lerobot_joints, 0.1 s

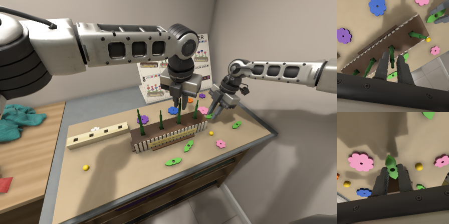R joints 91 55 -108 82 -69 69 -82, 480 -295 874, -5 29 -96, -98 -20 -1, 20. L joints 102 -9 -100 67 100 -77 37, 452 -135 984, 11 -9 -99, -62 -79 0, 18. Torso joints 409. Base. Head -13 44. Camera 120 -18 1286, 70 -16 -69, -22 -98 0
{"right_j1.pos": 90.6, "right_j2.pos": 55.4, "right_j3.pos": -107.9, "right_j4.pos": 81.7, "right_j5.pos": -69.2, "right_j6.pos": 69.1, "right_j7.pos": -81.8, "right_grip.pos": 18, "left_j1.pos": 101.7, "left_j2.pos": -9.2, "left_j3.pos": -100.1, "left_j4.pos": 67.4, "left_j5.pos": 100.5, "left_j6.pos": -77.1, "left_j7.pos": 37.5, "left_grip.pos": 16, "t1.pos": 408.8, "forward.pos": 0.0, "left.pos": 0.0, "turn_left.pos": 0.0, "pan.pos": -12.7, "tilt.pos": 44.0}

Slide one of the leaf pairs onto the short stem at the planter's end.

{"right_j1.pos": 95.5, "right_j2.pos": 55.1, "right_j3.pos": -106.2, "right_j4.pos": 82.0, "right_j5.pos": -67.7, "right_j6.pos": 77.0, "right_j7.pos": -86.9, "right_grip.pos": 0, "left_j1.pos": 104.8, "left_j2.pos": -8.4, "left_j3.pos": -95.9, "left_j4.pos": 67.2, "left_j5.pos": 103.2, "left_j6.pos": -82.3, "left_j7.pos": 30.8, "left_grip.pos": 16, "t1.pos": 408.9, "forward.pos": 0.0, "left.pos": 0.0, "turn_left.pos": 0.0, "pan.pos": -12.7, "tilt.pos": 43.9}
